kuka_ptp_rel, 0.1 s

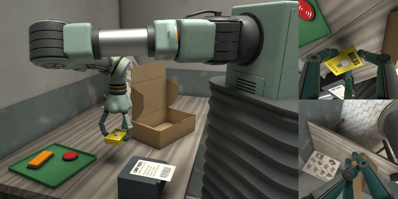R joints 100 65 -88 131 -121 90 86, 445 -243 1103, 37 21 -91, -68 72 -11, 28, tips 0 34 130, 13 12 155, -13 7 155. L joints 91 81 -112 128 -129 88 -15, 323 391 920, 0 0 -100, 78 -63 0, 57, tips 0 35 146, 33 -18 146, -33 -18 146. Torso joints 428. Base. Camera -456 563 1286, 90 -33 -29, -34 -94 0

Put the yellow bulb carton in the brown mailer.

R: PTP_REL {A1 -0.01, A2 0.01, A3 -0.01, A4 0.05, A5 -0.03, A6 -0.02, A7 0.04}
R: GRIP(28.2)
L: PTP_REL {A1 -1.19, A2 -3.62, A3 1.83, A4 1.43, A5 -0.60, A6 1.35, A7 10.99}
L: GRIP(42.4)
